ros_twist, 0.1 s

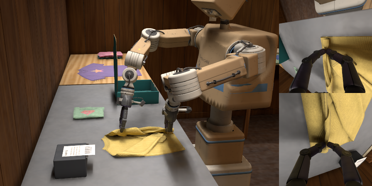R 477 61 54, 20 34 -92, -7 94 33, 0, tips 0 -6 146, 0 11 147. L 271 46 42, 1 -49 -87, 0 87 -49, 0, tips 0 9 146, 0 -6 148. Base. Camera 560 1295 628, -12 -94 -32, -99 13 0

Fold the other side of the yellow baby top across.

right_twist: {linear: {x: 0.006, y: 0.001, z: -0.019}, angular: {x: 0.00, y: 0.00, z: 0.00}}
right_gripper: {position: 0.014}
right_thumb: {thumb_x: 0.000, thumb_y: -0.150, thumb_z: 0.020}
right_index: {index_x: 0.000, index_y: 0.170, index_z: 0.030}
left_twist: {linear: {x: 0.000, y: 0.001, z: -0.009}, angular: {x: 0.19, y: -0.02, z: 0.00}}
left_gripper: {position: 0.000}
left_thumb: {thumb_x: 0.000, thumb_y: 0.200, thumb_z: 0.050}
left_index: {index_x: 0.000, index_y: -0.270, index_z: 0.090}
cmd_vel: {linear: {x: 0.000, y: 0.000}, angular: {z: 0.00}}
